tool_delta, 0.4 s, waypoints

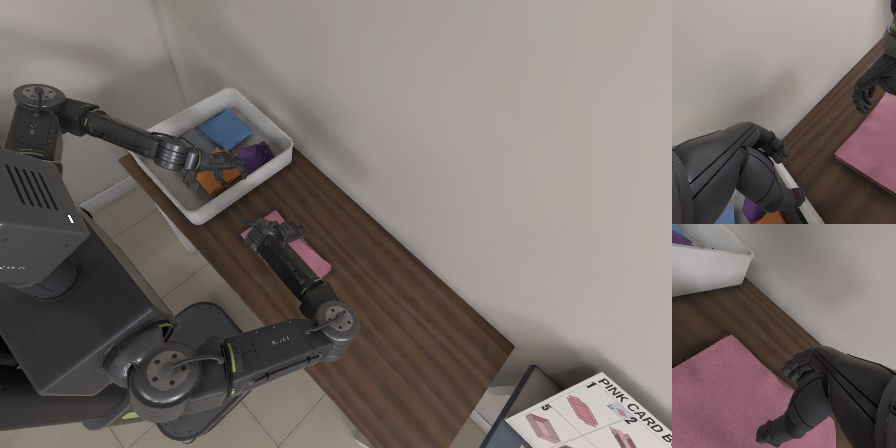R -34 965 433, -7 100 0, 70 5 71, 66, tips 12 0 105, 18 79 105, 3 79 105, -11 79 102, -23 80 90. L -189 874 573, 23 97 0, -85 20 -49, 41, tips 12 -13 104, 18 -66 105, 3 -66 105, -10 -67 102, -23 -68 92. Base. Camera 1828, 11 89 45, 99 -13 0

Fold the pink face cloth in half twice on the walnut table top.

R532497528497495500504t500498500i500502500m500501500r500502500l500502499 L500540490526499520501t500500500i500500500m500500500r500500500l500500500 B500500500
